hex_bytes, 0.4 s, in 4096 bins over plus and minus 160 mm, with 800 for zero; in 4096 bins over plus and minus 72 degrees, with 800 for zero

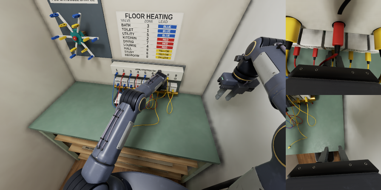R 364 345 353, 2 99 15, 98 0 -18, 32. L 131 589 696, 9 86 51, 98 0 -17, 12. Base. Camera 709, 0 69 73, 100 0 0

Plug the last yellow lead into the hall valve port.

7FC8017FD800800800B498017FB8007FE8047FDB48800800800
